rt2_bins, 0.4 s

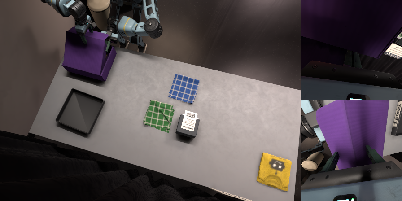R 537 7 1016, 13 1 -99, 99 1 13, 83. L 562 113 937, 100 9 1, -9 99 -14, 2. Base. Camera 1167 643 2142, -28 -12 -95, -28 96 -4

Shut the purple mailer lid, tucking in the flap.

0 128 128 128 128 128 128 63 128 128 128 128 128 128 253 128 128 128
